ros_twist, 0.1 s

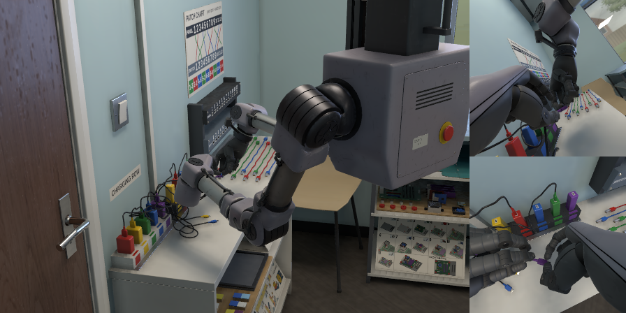R 668 -21 102, -34 52 -78, 91 -3 -42, 0, tips 15 34 108, 22 55 109, 5 45 63, -12 42 56, -28 40 51. L 660 18 128, 48 -65 -59, -45 39 -80, 23, tips 19 -28 125, 22 -66 125, 5 -66 125, -11 -32 67, -26 -32 61. Base. Camera -715 990 785, 75 -58 -34, -62 -79 -3

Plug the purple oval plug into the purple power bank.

right_twist: {linear: {x: 0.000, y: 0.000, z: 0.000}, angular: {x: 0.00, y: 0.00, z: 0.00}}
right_gripper: {position: 0.000}
right_thumb: {thumb_x: 0.000, thumb_y: 0.000, thumb_z: 0.000}
right_index: {index_x: 0.000, index_y: 0.000, index_z: 0.000}
right_middle: {middle_x: 0.000, middle_y: 0.000, middle_z: 0.000}
right_ring: {ring_x: 0.000, ring_y: 0.000, ring_z: 0.000}
right_little: {little_x: 0.000, little_y: 0.000, little_z: 0.000}
left_twist: {linear: {x: 0.008, y: -0.020, z: -0.017}, angular: {x: -0.20, y: -0.07, z: 0.09}}
left_gripper: {position: 0.022}
left_thumb: {thumb_x: 0.000, thumb_y: 0.000, thumb_z: 0.000}
left_index: {index_x: 0.000, index_y: 0.000, index_z: 0.000}
left_middle: {middle_x: 0.000, middle_y: 0.000, middle_z: 0.000}
left_ring: {ring_x: 0.000, ring_y: 0.000, ring_z: 0.000}
left_little: {little_x: 0.000, little_y: 0.000, little_z: 0.000}
cmd_vel: {linear: {x: 0.000, y: 0.000}, angular: {z: 0.00}}
